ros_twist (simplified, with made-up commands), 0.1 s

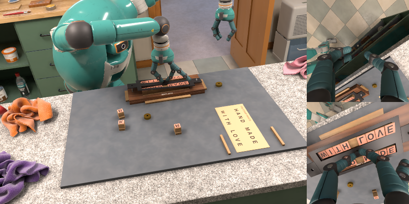R 473 -84 934, 0 2 -100, 89 46 0, 52, tips 0 -13 146, 12 10 148, -12 103 129. L 534 327 964, 1 0 -100, 100 -2 1, 30, tips 0 24 146, 12 -23 147, -12 -23 147. Base. Camera 1116 -920 1605, -52 61 -60, 80 60 -9

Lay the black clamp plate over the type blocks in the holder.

right_twist: {linear: {x: 0.006, y: 0.005, z: -0.004}, angular: {x: 0.00, y: 0.01, z: -0.09}}
right_gripper: {position: 0.037}
right_thumb: {thumb_x: 0.000, thumb_y: 0.000, thumb_z: 0.000}
right_index: {index_x: 0.000, index_y: 0.000, index_z: 0.000}
right_middle: {middle_x: 0.000, middle_y: 0.000, middle_z: 0.000}
left_twist: {linear: {x: 0.000, y: 0.000, z: 0.000}, angular: {x: 0.00, y: 0.00, z: 0.00}}
left_gripper: {position: 0.031}
left_thumb: {thumb_x: 0.000, thumb_y: 0.000, thumb_z: 0.000}
left_index: {index_x: 0.000, index_y: 0.000, index_z: 0.000}
left_middle: {middle_x: 0.000, middle_y: 0.000, middle_z: 0.000}
cmd_vel: {linear: {x: 0.000, y: 0.000}, angular: {z: 0.00}}
